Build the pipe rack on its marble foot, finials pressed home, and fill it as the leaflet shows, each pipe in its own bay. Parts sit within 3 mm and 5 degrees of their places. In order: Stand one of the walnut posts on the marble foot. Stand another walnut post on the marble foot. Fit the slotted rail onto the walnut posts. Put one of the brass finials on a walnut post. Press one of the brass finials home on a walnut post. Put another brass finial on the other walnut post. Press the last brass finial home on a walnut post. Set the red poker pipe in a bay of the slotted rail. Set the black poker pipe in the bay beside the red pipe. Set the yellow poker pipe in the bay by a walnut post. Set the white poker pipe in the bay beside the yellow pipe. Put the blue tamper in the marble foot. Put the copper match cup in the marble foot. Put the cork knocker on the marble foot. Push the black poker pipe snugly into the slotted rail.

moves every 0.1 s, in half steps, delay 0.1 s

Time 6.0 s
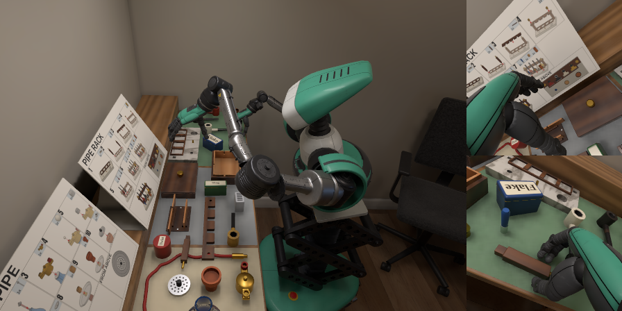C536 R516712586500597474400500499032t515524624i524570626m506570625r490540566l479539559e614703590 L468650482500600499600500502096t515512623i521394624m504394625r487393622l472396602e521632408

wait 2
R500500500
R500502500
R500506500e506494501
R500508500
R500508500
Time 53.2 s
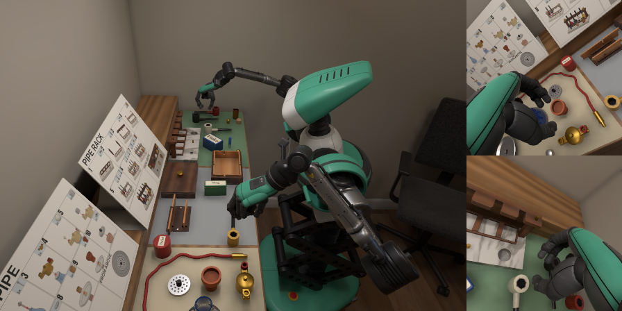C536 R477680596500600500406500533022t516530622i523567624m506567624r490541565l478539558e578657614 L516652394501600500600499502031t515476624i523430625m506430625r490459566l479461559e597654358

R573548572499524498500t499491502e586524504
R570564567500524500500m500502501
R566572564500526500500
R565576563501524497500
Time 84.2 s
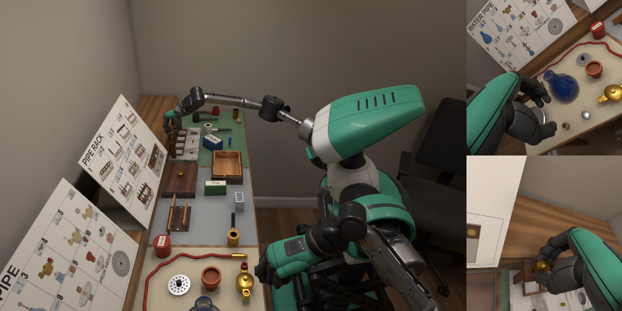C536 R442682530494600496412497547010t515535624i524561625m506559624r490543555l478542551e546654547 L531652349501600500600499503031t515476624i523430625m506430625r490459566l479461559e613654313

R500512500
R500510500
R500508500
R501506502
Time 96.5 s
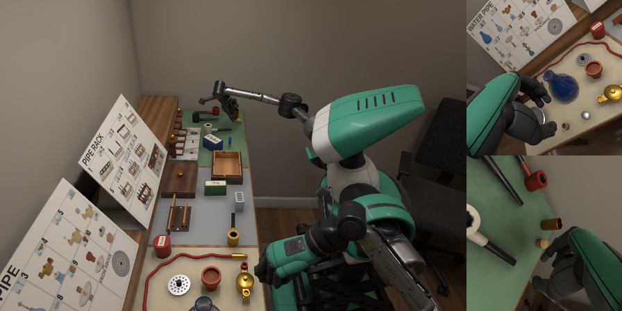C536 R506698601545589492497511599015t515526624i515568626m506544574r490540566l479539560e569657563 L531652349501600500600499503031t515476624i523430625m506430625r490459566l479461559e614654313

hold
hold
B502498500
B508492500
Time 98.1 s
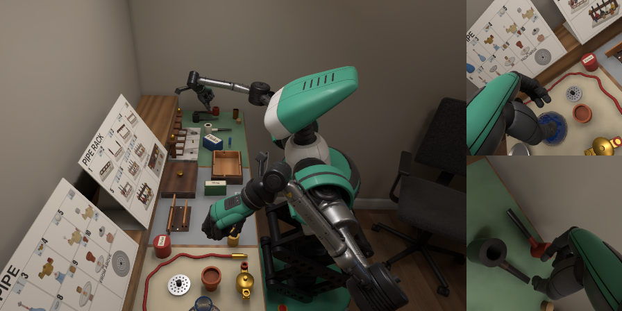C536 R473698629546589493495511599015t515526624i515568626m506544574r490540566l479539560e537657591 L501652377501600500600499504031t515476624i523430625m506430625r490459566l479461559e584654342

hold
hold
hold
hold
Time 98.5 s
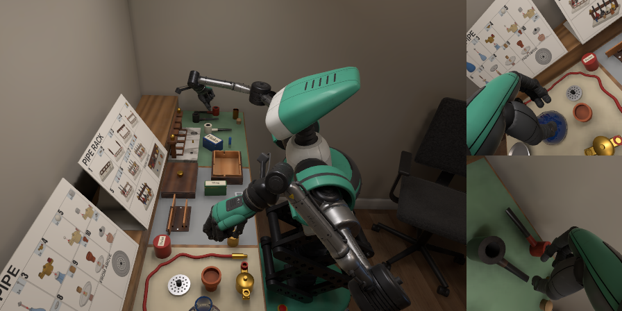C536 R474698628546589493495510599015t515526624i515568626m506544574r490540566l479539560e537657591 L502652377501600500600499504031t515476624i523430625m506430625r490459566l479461559e585654342

hold
hold
hold
hold
R502500513
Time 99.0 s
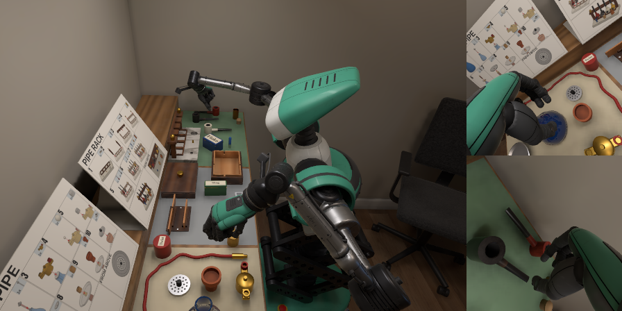C536 R474698628545589493495510599015t515526624i515568626m506544574r490540566l479539560e537657591 L502652377501600500600499504031t515476624i523430625m506430625r490459566l479461559e585654342

R502500529
R506500553
R507500569
R507500565
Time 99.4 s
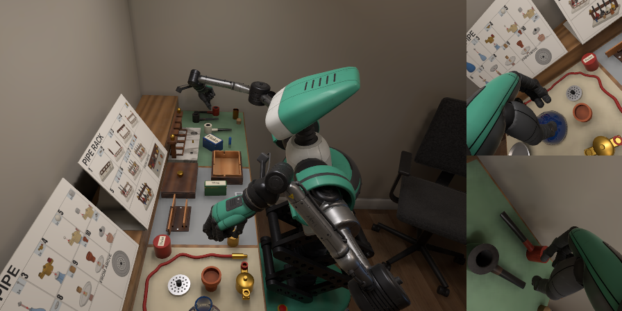C536 R474698635546589493495511599015t515526624i515568626m506544574r490540566l479539560e535656590 L502652377501600500600499504031t515476624i523430625m506430625r490459566l479461559e585654342

R503500546
R503500522
hold
hold
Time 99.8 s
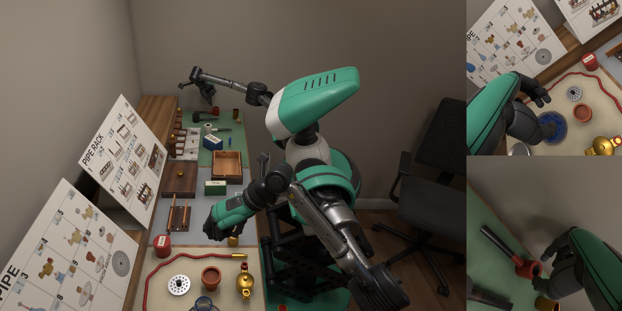C536 R475698644546589492496511599015t515526624i515568626m506544574r490540566l479539560e533656589 L502652377501600500600499504031t515476624i523430625m506430625r490459566l479461559e585654342

hold
R501506502
R501516504
R502532506
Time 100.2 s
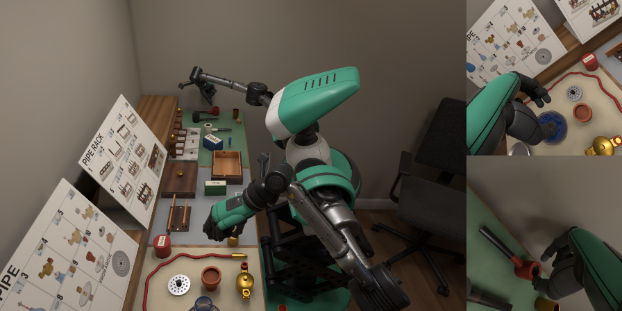C536 R475699644546589493495510599015t515526624i515568626m506544574r490540566l479539560e533657589 L502652377501600500600499504031t515476624i523430625m506430625r490459566l479461559e585654342

R501544504
R502550503
R501548502
R500538500
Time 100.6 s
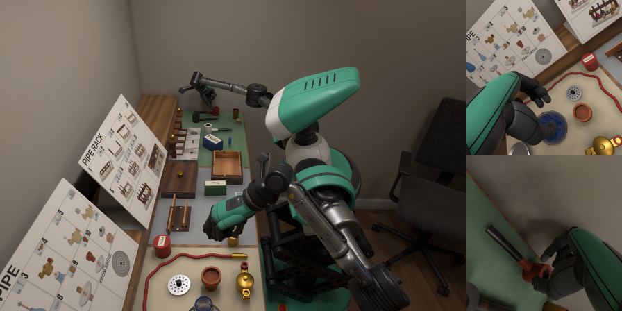C536 R475707645546589493495510599015t515526624i515568626m506544574r490540566l479539560e533660589 L502652377501600500600499504031t515476624i523430625m506430625r490459566l479461559e585654342

R500524500
R500512500
hold
hold
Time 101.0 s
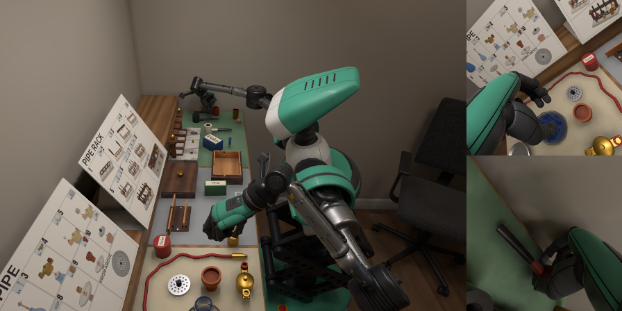C536 R475712645546589493495511599015t515526624i515568626m506544574r490540566l479539560e533661589 L502652377501600500600499504031t515476624i523430625m506430625r490459566l479461559e585654342

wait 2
R500500500
R500504500
R500508500
R500508500
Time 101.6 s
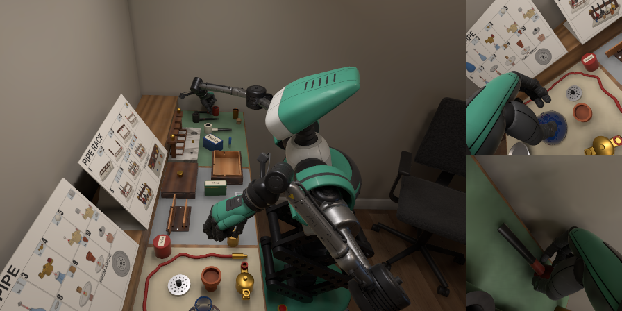C536 R475713645546589493495511599015t515526624i515568626m506544574r490540566l479539560e533661589 L502652377501600500600499504031t515476624i523430625m506430625r490459566l479461559e585654342

R500508500
R500510500
R500498500i500501500
hold
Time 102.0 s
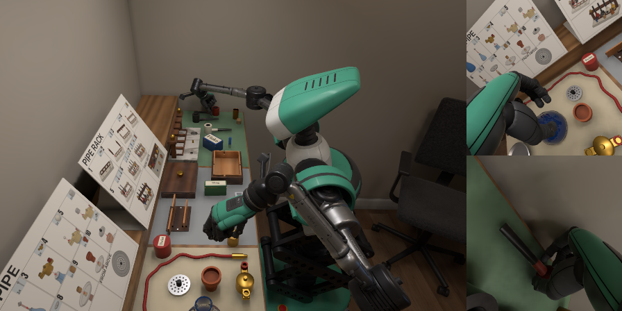C536 R475714644546589493495510599015t515526624i515568625m506544574r490540566l479539560e533661589 L502652376501600500600499504031t515476624i523430625m506430625r490459566l479461559e585654342

hold
hold
hold
hold
hold
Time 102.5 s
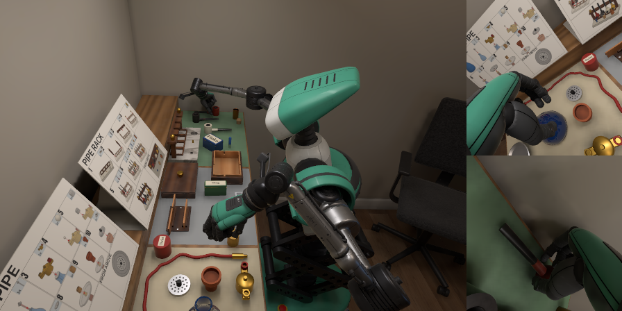C536 R475713645546589493495511599015t515526624i515568625m506544574r490540566l479539560e533661589 L502652377501600500600499504031t515476624i523430625m506430625r490459566l479461559e585654342

Rt500502500i500497500
Rt500504500i500495500
Rt500504500i500495500
Rt500504500i501494500
Rt500504500i501494500
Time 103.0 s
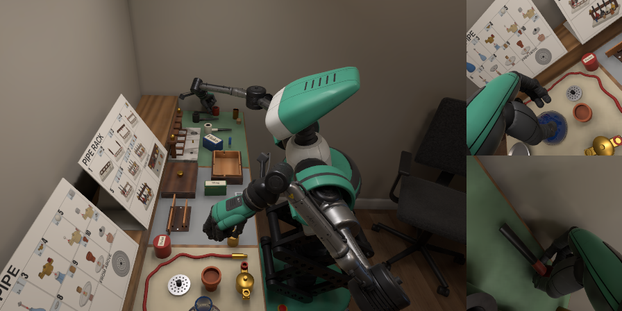C536 R475713645546589493495511599009t515530624i515563626m506544574r490540566l479539560e533661589 L502652377501600500600499504031t515476624i523430625m506430625r490459566l479461559e585654342

Ri501494500
Rt500504500i500494500
Rt500503499i500496498
Rt501509497i501491496m500500497r500500497l500500498
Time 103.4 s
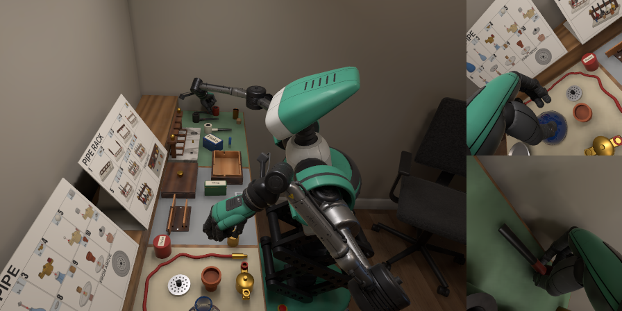C536 R475713645546589493495511599005t515531625i516558626m506544574r490540566l479539560e533661589 L502652377501600500600499504031t515476624i523430625m506430625r490459566l479461559e585654342

Rt501514495i502487494
Rm500500497l501500497
Rt501514496i502487496m500500497r500500497
Rm500500497l501501498
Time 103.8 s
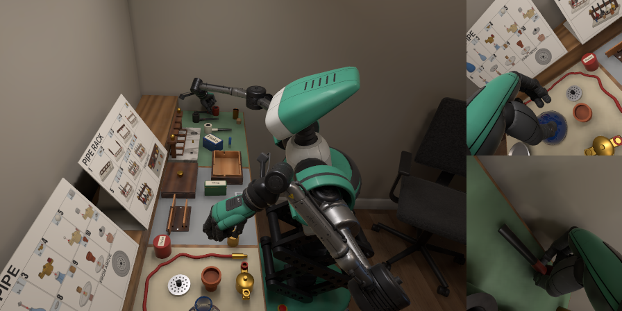C536 R475713645546589493495511599004t515532624i516558625m506544571r491540563l479540557e533661589 L502652377501600500600499504031t515476624i523430625m506430625r490459566l479461559e585654342

Rm500500497r500500497l500500498
hold
Rm500500497r500500497l500500498
R502496499
R502490499m500500497r499501497l500501498
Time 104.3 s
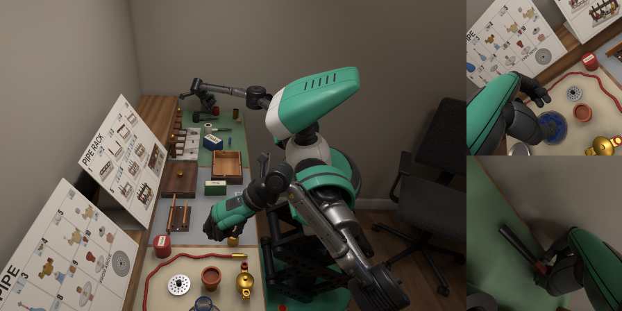C536 R475713645546589493495511599004t515532624i516558625m506544567r491540559l479540554e533661589 L502652377501600500600499504031t515476624i523430625m506430625r490459566l479461559e585654342

R501478494
R500466488500502500500m500500497l500501498
R500456481
R499454472m500501498r500501499
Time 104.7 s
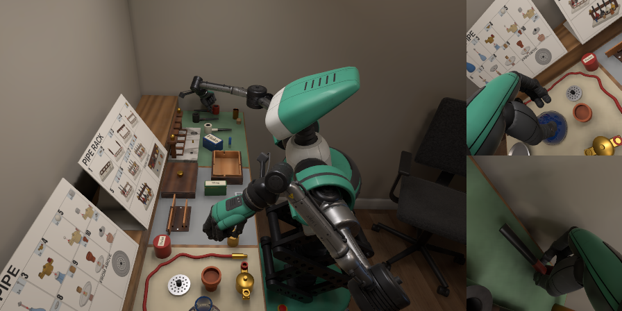C536 R475709643545589493496510599004t515532624i516558625m507544564r490541557l478541552e534660590 L502652377501600500600499504031t515476624i523430625m506430625r490459566l479461559e585654342

R498446468501500497500
R498434468
R498420471499500498500r500502499l500501499
R500416474
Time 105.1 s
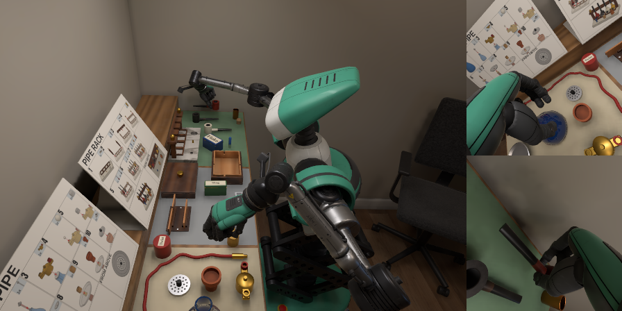C536 R475697637546589493496510599004t515532624i516558625m507545563r490542556l478541551e535657590 L502652377501600500600499504031t515476624i523430625m506430625r490459566l479461559e585654342

R500428478
R502448484
R502470492
R501486497
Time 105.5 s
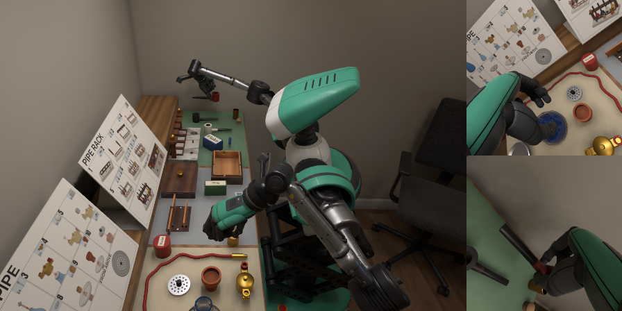C536 R475684633546589493496510599004t515532624i516558625m507545563r490543556l478542551e535654590 L502652377501600500600499504031t515476624i523430625m506430625r490459566l479461559e585654342

hold
hold
B499500500
B492503500
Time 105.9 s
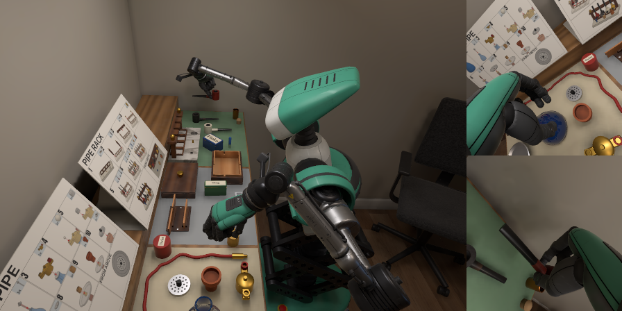C536 R475683633546588493496510599004t515532624i516558625m507545563r490543556l478542551e534654590 L502652377501600500600499504031t515476624i523430625m506430625r490459566l479461559e585654342

B478509501
B463516501
B453520501
B448521501
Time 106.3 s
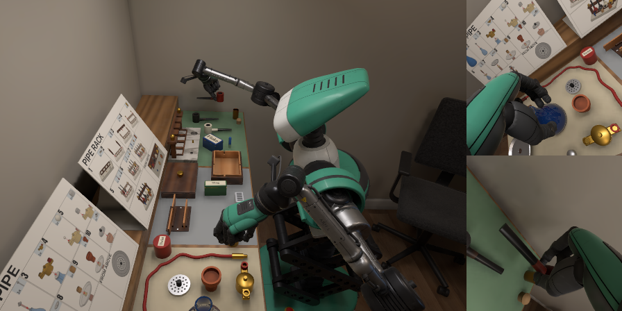C536 R490683627546588493496510599004t515532624i516558625m507545563r490543556l478542551e547654585 L518652371501600500600499504031t515476624i523430625m506430625r490459566l479461559e597654337

B449521501
B456518501
B469513500
B484506501
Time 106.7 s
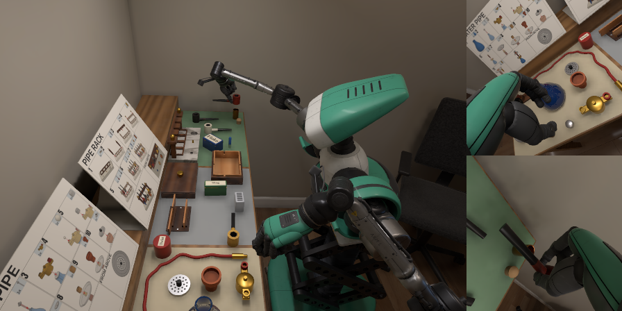C536 R506682621546589493496510599004t515532624i516558625m507545563r490543556l478542551e564654578 L534652365500600500600500505031t515476624i523430625m506430625r490459566l479461559e616654331

hold
hold
hold
hold
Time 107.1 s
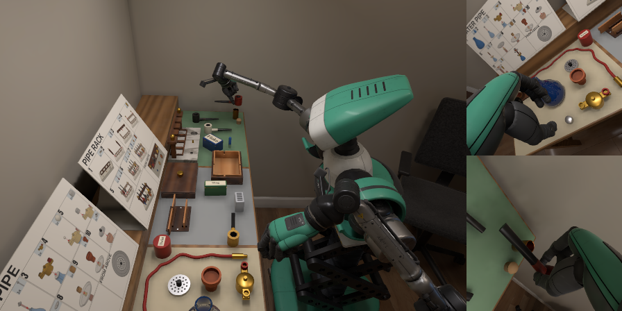C536 R505683621546588493496510599004t515532624i516558625m507545563r490543556l478542551e565654578 L534652365501600500600499505031t515476624i523430625m506430625r490459566l479461559e617654330

hold
hold
hold
hold
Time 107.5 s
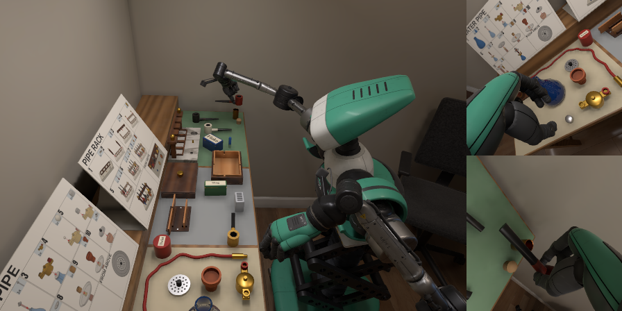C536 R506683621546588493496510599004t515532624i516558625m507545563r490543556l478542551e566654578 L534652365501600500600499505031t515476624i523430625m506430625r490459566l479461559e617654330

hold
hold
R493500497504500502500
R485502495510500508500
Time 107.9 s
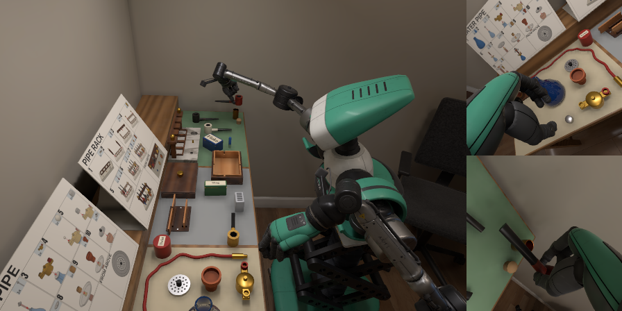C536 R505683621545589494496508600004t515532624i516558625m507545563r490543556l478542551e565654578 L534652365501600500600499505031t515476624i523430625m506430625r490459566l479461559e617654330

R470502491517502515500
R462502489523504521500
R452502481526502526500
R449504476526502529500
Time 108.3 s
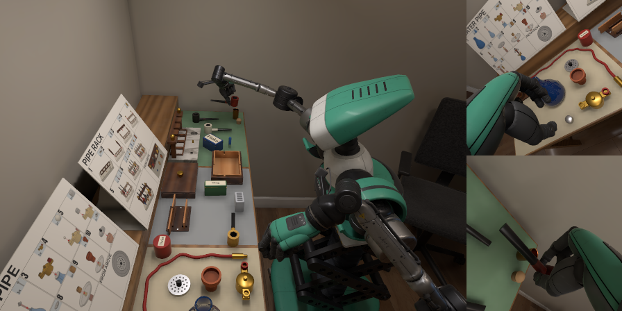C536 R498684619534594506497495600004t515532624i516558625m507545563r490543556l478542551e566655578 L534652365501600500600499505031t515476624i523430625m506430625r490459566l479461559e617654330

R446504473524500530500
R446504468521498532500
R445502464520498535500
R448502460518496536500
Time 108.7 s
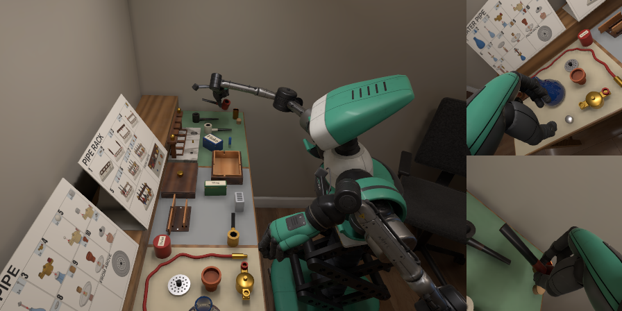C536 R486685613512597521499479598004t515532624i516558625m507545563r490543556l478542551e566657578 L534652365501600500600499505031t515476624i523430625m506430625r490459566l479461559e617654330

R449502455516496535500
R451502451514494536500
R451500446510494537500
R454500444508492538500
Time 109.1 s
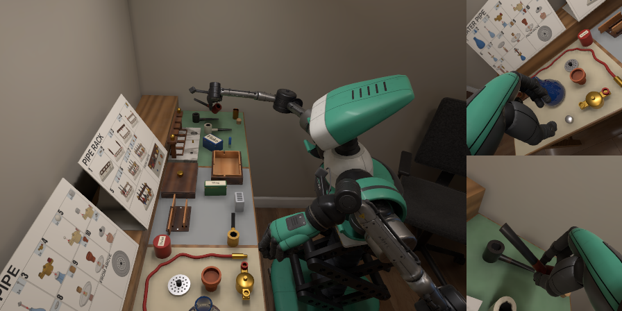C536 R475686604487595530502470595004t515532624i516558625m507545563r490543556l478542551e566659578 L534652365501600500600499505031t515476624i523430625m506430625r490459566l479461559e617654330

R456500440503490538500e504502502
R461500437502490539500e504500502
R464500433499490539500
R466500429498488537500
